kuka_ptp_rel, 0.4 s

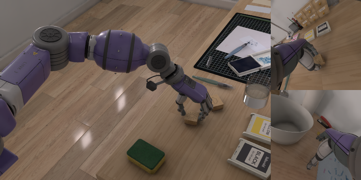R joints 137 16 -87 111 -114 95 -86, 497 53 187, 0 0 -100, 100 0 0, 96, tips 15 -12 123, 21 106 124, 4 106 125, -13 107 122. L joints 123 112 -103 80 108 -40 -24, 330 679 34, 0 0 -100, -96 -27 0, 41, tips 14 -18 124, 21 -73 126, 4 -74 125, -13 -72 121. Torso joints 276. Camera 593 107 730, -47 56 -68, 82 56 -11

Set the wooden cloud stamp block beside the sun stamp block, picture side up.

L: PTP_REL {A1 -5.98, A2 -3.20, A3 7.56, A4 -3.75, A5 -9.53, A6 -0.56, A7 19.32}
L: GRIP(58.0)
L: SET_thumb({thumb_x 0.8, thumb_y 9.1, thumb_z -0.1})
L: SET_index({index_x 0.0, index_y -10.3, index_z 0.0})
L: SET_middle({middle_x 0.0, middle_y -8.7, middle_z 0.0})
L: SET_ring({ring_x 0.0, ring_y -11.8, ring_z 1.1})
